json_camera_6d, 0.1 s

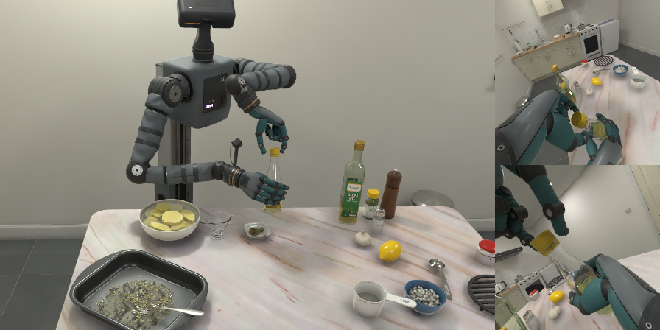R 110 71 1483, 95 28 12, 9 12 -99, 14, tips 15 30 122, 21 62 124, 4 56 122, -12 65 120, -28 77 109. L 75 -47 1465, 3 99 12, -99 5 -13, 24, tips 16 -20 124, 15 -76 125, 6 -44 66, -10 -42 57, -22 -41 52. Camera 889, 6 -89 -45
{"right": {"position": [0.110, 0.071, 1.483], "rotation": [0.294, -0.952, -0.091, 0.086, 0.121, -0.989], "gripper": 0.014, "thumb": [0.015, 0.030, 0.122], "index": [0.021, 0.062, 0.124], "middle": [0.004, 0.056, 0.122], "ring": [-0.012, 0.065, 0.120], "little": [-0.028, 0.077, 0.109]}, "left": {"position": [0.075, -0.047, 1.465], "rotation": [0.132, 0.117, -0.984, -0.991, 0.046, -0.127], "gripper": 0.024, "thumb": [0.016, -0.020, 0.124], "index": [0.015, -0.076, 0.125], "middle": [0.006, -0.044, 0.066], "ring": [-0.010, -0.042, 0.057], "little": [-0.022, -0.041, 0.052]}}

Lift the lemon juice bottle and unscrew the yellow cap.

{"right": {"position": [0.110, 0.071, 1.483], "rotation": [0.302, -0.949, -0.093, 0.087, 0.124, -0.988], "gripper": 0.000, "thumb": [0.019, 0.053, 0.115], "index": [0.021, 0.051, 0.121], "middle": [0.004, 0.055, 0.122], "ring": [-0.012, 0.061, 0.119], "little": [-0.028, 0.074, 0.109]}, "left": {"position": [0.075, -0.047, 1.465], "rotation": [0.122, 0.118, -0.985, -0.992, 0.048, -0.117], "gripper": 0.026, "thumb": [0.016, -0.019, 0.125], "index": [0.015, -0.077, 0.126], "middle": [0.006, -0.043, 0.073], "ring": [-0.010, -0.041, 0.063], "little": [-0.021, -0.039, 0.057]}}
